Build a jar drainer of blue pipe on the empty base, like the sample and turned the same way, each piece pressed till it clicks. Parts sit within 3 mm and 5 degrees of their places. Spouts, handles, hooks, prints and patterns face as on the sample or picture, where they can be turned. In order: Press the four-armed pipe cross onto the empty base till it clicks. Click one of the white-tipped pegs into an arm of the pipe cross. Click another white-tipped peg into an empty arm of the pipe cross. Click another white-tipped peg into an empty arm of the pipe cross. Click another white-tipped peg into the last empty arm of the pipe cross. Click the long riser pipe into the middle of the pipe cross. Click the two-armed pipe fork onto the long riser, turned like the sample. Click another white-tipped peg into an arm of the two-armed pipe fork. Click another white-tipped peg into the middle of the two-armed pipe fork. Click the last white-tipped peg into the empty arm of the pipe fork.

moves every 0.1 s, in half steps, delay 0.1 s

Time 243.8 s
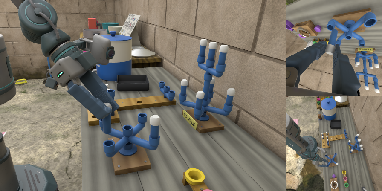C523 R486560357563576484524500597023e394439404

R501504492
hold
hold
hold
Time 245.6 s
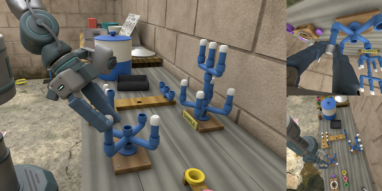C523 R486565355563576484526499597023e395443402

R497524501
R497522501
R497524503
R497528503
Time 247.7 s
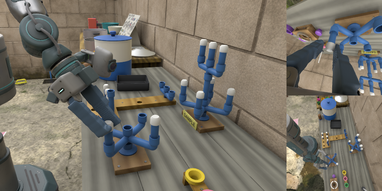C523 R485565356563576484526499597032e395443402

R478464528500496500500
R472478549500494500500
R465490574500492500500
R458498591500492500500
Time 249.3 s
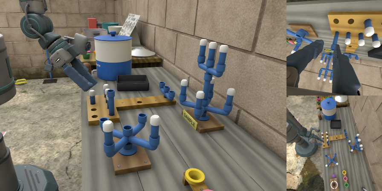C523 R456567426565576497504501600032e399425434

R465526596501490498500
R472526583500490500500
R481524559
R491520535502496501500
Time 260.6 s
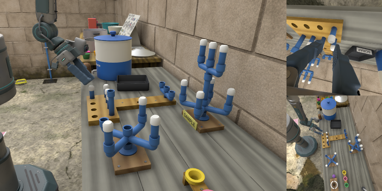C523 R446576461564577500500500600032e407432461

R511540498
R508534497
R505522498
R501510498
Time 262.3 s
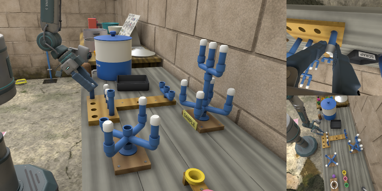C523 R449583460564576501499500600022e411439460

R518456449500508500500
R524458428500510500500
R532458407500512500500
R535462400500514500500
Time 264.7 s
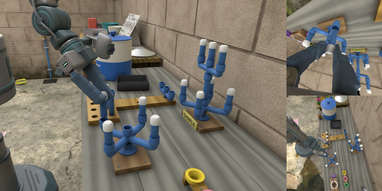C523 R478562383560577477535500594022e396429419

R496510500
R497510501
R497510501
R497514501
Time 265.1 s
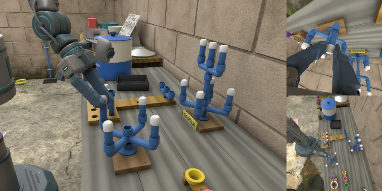C523 R478565383560577477535500594022e397431418

R497520501
R498522499
R498520499
R496518500
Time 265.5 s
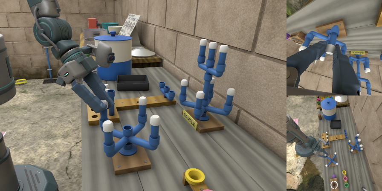C523 R478568383560576477535501594022e399434417

R497524501
hold
hold
hold
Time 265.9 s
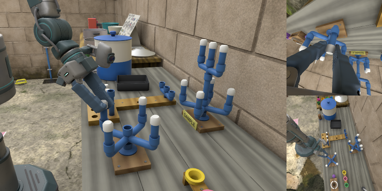C523 R478568383560576476535501594022e400435417

R496530500
R496534500
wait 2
R497524501
R497514501
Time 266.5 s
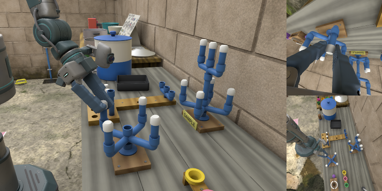C523 R478568383561576476535501594022e400435417

R497506501
R497500501502500501510
R497498501502500501509
hold
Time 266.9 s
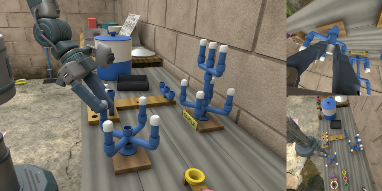C523 R478568383560576477535501594023e399435417

hold
R496492500
R492480503
R488464508
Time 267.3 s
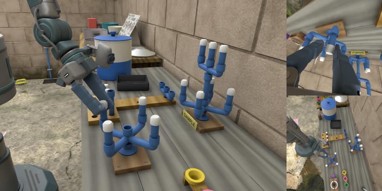C523 R478568383560577477535500594032e399434417

R485452511500496500500
R482450519500492500500
R484458535498490499500
R486472559499490497505
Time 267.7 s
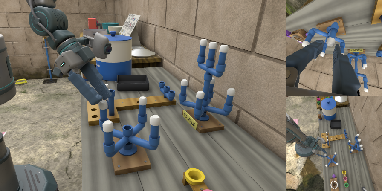C523 R476560385561577479533500594032e395427419

R488488586501486498500
R488500603501482498500
R490510612501482498500
R490516612499482497500
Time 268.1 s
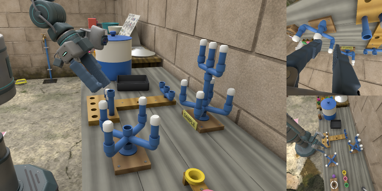C523 R473558403564576485522500597037e395422429

R494522603501482498500
R496526587501484498500
R501528558501488498500
R502524533
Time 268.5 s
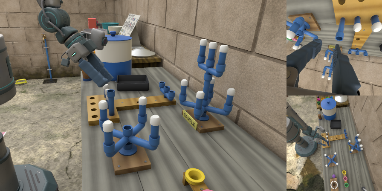C523 R473562421566575491512501599037e398424435

R501514513
hold
R497498501
hold
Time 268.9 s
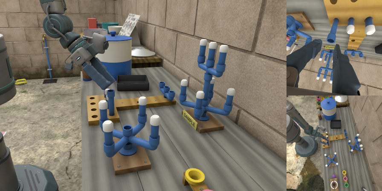C523 R473566425566575493510500600037e401427437

R498500499500498500500
R503510499
R507524498
R511536498501500498500
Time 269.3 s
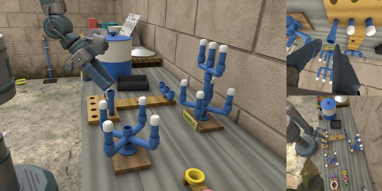C523 R474567425566575494509500600037e402428436

R510540495
R509534495
R506524496
hold
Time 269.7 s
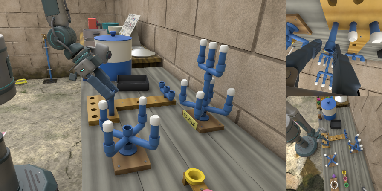C523 R477576424567574494509500600037e407436435

R498502499
hold
R496498500500498500464
hold
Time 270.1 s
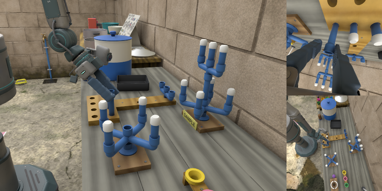C523 R477576424567574494509500600037e407437434

R498496499500500500500
hold
hold
hold
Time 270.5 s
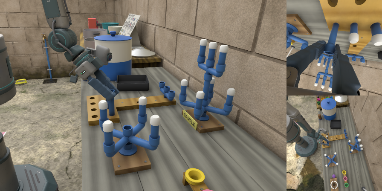C523 R477576424567574494509500600026e407437434

R497488501
R497474501
R500460496
R501452486
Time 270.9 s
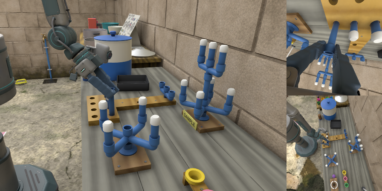C523 R477572424567574494509500600025e405434435

R509450467500502500500
R519448447
R527448425500504500500
R531450411
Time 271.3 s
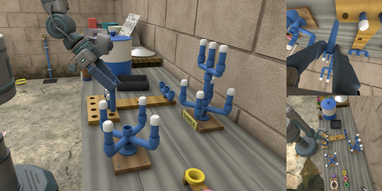C523 R480564416567574494509500600025e401429432

R533452404500504500500
R536456402498504499500
R536460402498504499500
R533462404498504499500
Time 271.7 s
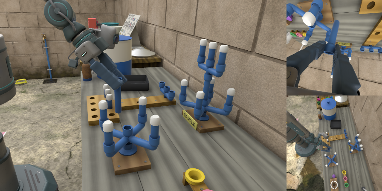C523 R487555397566574492512500599025e397427424

R532468407500504500500
R529474415500504500500
R523488431
R513502456498502499500
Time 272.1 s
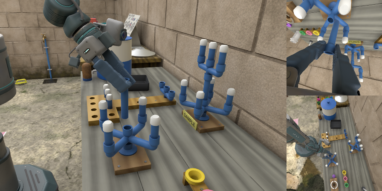C523 R494550378566575490514500599025e395430416

R506506479
R500502494
R498498499
hold
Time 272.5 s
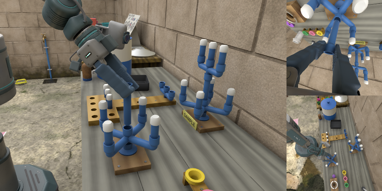C523 R496551374566575489515501599025e396433413

hold
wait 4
R497502503
R497508503
R497510501
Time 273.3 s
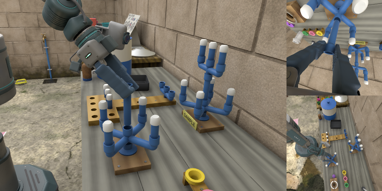C523 R496552374566575490515501599025e396434413

R496510500
R496510500
R496514500
R497516501
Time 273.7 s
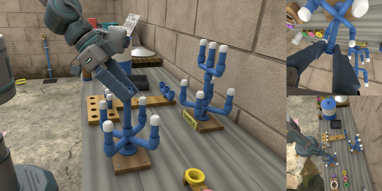C523 R496555374566575490515501599025e397435413

R496520500
R496522500
R496522500
R495520502
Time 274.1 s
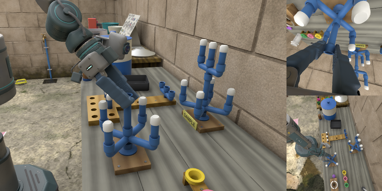C523 R496559374566574490515501599025e399438412

R497524503
R497526503
hold
hold
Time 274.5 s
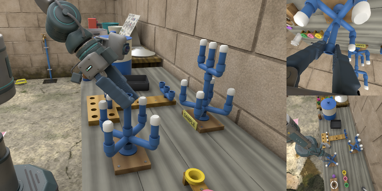C523 R496559374567574489515501599025e399439412

R495518502
R495510502
R495504502
R495498502501500503511
hold
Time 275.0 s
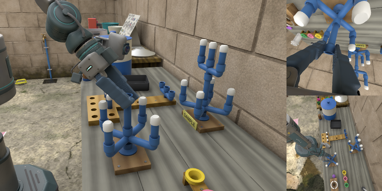C523 R496559374566574489515501599025e399439412

R495496502
hold
R495492502
R492480503
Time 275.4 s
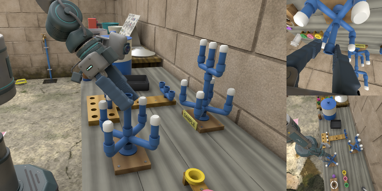C523 R496559374566575490515501599037e399438412

R489466506
R486452509501498498500
R487448512501496498500
R493456523500494500500
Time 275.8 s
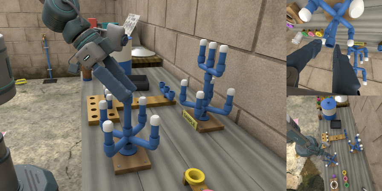C523 R494550375566574491514500599037e395432414

R500470539500494500500
R511482560500492500500
R517492577500488500500
R524502593500486500500
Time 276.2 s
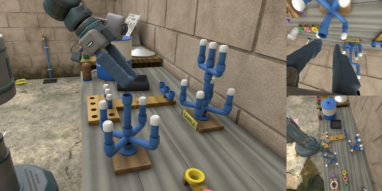C523 R496547384566575494509501600037e395428417

R528510603501486498500
R531518609501484498500
R532522609501484498497
R533524607501484498500
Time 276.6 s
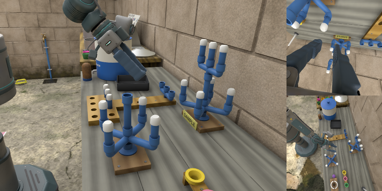C523 R502549405567574501498501600036e399429425

R533526607501484498500
R534526606501484498500
R534528606503484499500
R534530606500484500500
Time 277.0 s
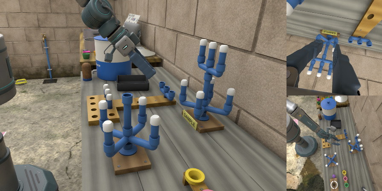C523 R511556429567574509486500599034e407435437

R534532606500484500500
R534534606501484498500
R533538603501484498500
R533540601501484498500
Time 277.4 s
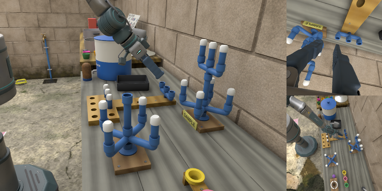C523 R517563448566574515477500597034e412442444

R532542594501484498500
R527544579501486498500
R523542563501488498500
R516536543501492498500
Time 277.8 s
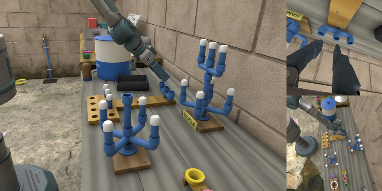C523 R525573467564574523466500594033e418455454

R508530523501494498500
R501516509
hold
hold
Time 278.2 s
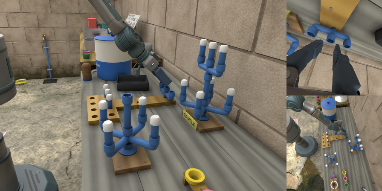C523 R527578470563573525463500593034e420460455

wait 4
R496496499
hold
hold
hold
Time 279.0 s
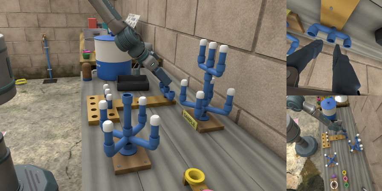C523 R527578470564573525463500593034e420460455

R499508502
R504518501
R506530502
R507528503
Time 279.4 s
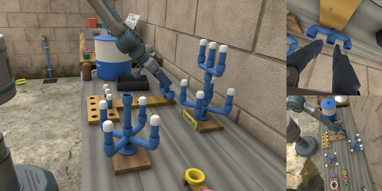C523 R528582470563573525463500593034e421464455

R506524502
R504514501500500500500
R500506500
hold
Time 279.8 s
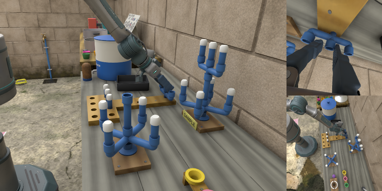C523 R529586470563573525463500593034e422469455

hold
R496496500500500500467
hold
hold
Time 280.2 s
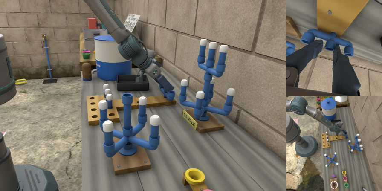C523 R529586470563574525463500593034e422469455

hold
hold
hold
R496494500
R496482500
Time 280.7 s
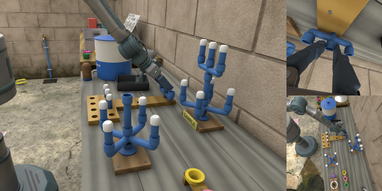C523 R529586470563574525463500593026e422469455

R494466500
R491452494
R489448485
R484446470
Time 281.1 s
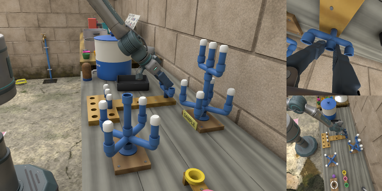C523 R529581470563573525463500593026e421465454

R479446455
R471444437
R467442425
R463444414
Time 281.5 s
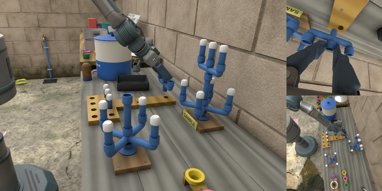C523 R525569459563573525463500593026e416451447

R460448409
R459450407
R459452407
R459452407
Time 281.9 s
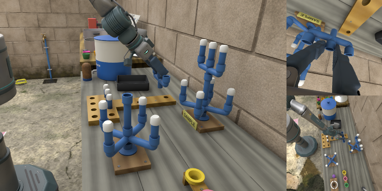C523 R518558441563573525463500593026e410442436

R460454405
R461458403
R461458403
R460458405
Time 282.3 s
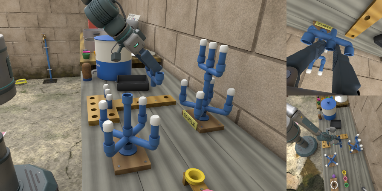C523 R510550421563573525463500593026e404435426

R460458405
R461460403
R461460403
R459462402
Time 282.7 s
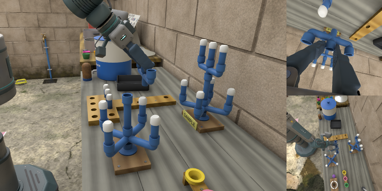C523 R504543404563573525463500593026e398432419

R461464403
R462470410
R469480421
R477492444
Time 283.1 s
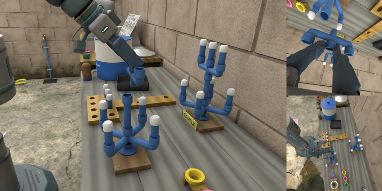C523 R495536382563573525463500593026e391431408

R484500464
R491502484
hold
hold
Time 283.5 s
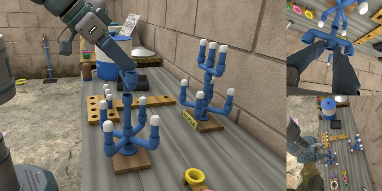C523 R493537375563573525463500593026e390432405

hold
R496496500
hold
R497500501
R497504501
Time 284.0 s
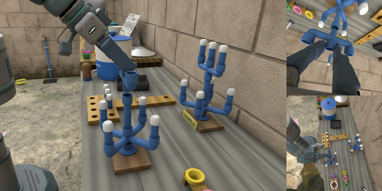C523 R493537375563573525463500593026e390432405

R497508501
R498508499
R498510499
R497510501
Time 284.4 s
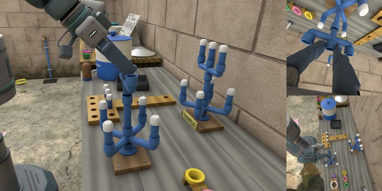C523 R493539375563574525463500593026e391434405

R497514501
R496520500
R496524500
R496526500
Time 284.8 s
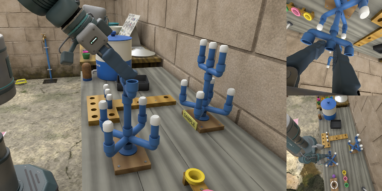C523 R493543375563573525463500593026e392436404

R496526500
R497534501
R498540499
R497544501
